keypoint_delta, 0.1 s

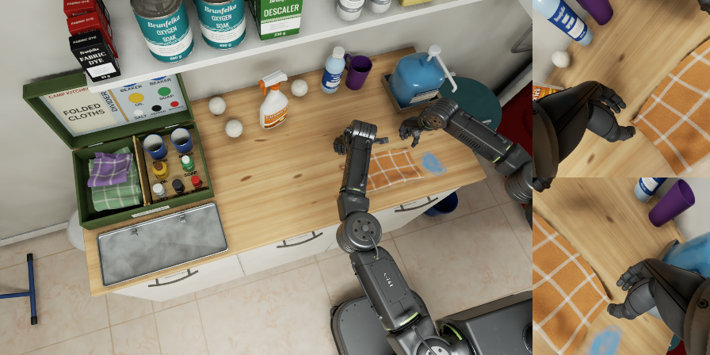R 496 1110 574, 17 92 -36, -39 39 83, 34, tips 13 16 104, 18 62 105, 3 63 105, -10 63 102, -23 65 92. L 285 1110 515, 6 92 -39, 15 -39 -91, 34, tips 13 -16 105, 18 -63 105, 3 -62 105, -11 -62 102, -23 -65 91. Base. Camera 2077, 1 93 37, 100 -1 0

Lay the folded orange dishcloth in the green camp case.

R500491498502498496499501503t500500500i500500500m500500500r500500500l500499500 L500492498t500500500i500500500m500500500r500500500l500501501 B500500500
